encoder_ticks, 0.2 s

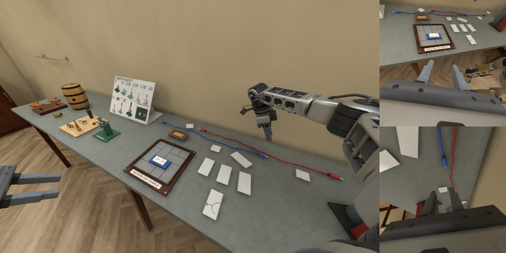R joints 84 64 -90 65 -107 106 -38, 405 -556 154, -37 -28 -88, 60 -80 0, 31. L joints 89 73 -101 102 -39 50 -75, 444 215 199, 17 -80 -57, -98 -21 0, 44. Torso joints 450. Base. Camera 121 -35 521, 76 -33 -56, -40 -92 0
3006,2780,1021,2788,835,3259,1618,31,3061,2884,898,3213,1603,2616,1199,44,450,0,0,2048

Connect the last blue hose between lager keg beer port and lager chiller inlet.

2954,2752,1013,2732,837,3196,1607,31,3061,2884,898,3213,1603,2616,1199,44,450,0,0,2048
